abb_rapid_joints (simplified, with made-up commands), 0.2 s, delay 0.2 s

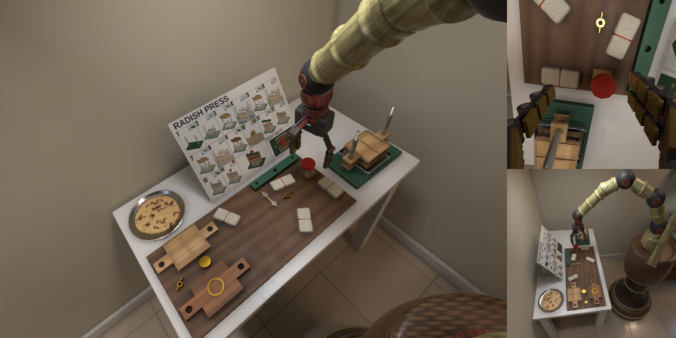R joints -21 24 31 85 -2 39 64, 602 212 157, 2 -2 -100, 66 75 0, 97. Torso joints 255. Camera 47 335 801, 62 6 -78, -1 -100 -8
MoveAbsJ [-21.0,24.2,30.7,84.6,-2.4,39.4,63.9], v10, fine, tool0;
g_MoveTo 97.2;
Set_torso [255.2];

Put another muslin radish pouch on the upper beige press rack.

MoveAbsJ [-30.2,26.9,31.5,83.1,-0.9,37.4,65.7], v300, fine, tool0;
